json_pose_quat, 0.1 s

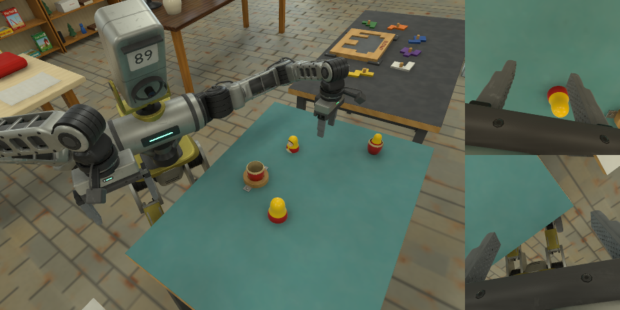R 378 -143 256, 0 0 -100, 0 -100 0, 110. L 276 503 101, 1 0 -100, 36 -93 0, 62. Base. Camera 830 -73 730, -67 28 -69, 46 88 -10
{"right": {"position": [0.378, -0.143, 0.256], "rotation": [0.000, -1.000, 0.001, 0.000], "gripper": 0.110}, "left": {"position": [0.276, 0.503, 0.101], "rotation": [0.000, -0.983, -0.185, -0.003], "gripper": 0.062}, "base": [0.000, 0.000, 0.000]}

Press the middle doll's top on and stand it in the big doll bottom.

{"right": {"position": [0.377, -0.143, 0.257]}, "left": {"position": [0.242, 0.460, 0.101], "rotation": [0.000, -0.965, -0.261, -0.003]}}
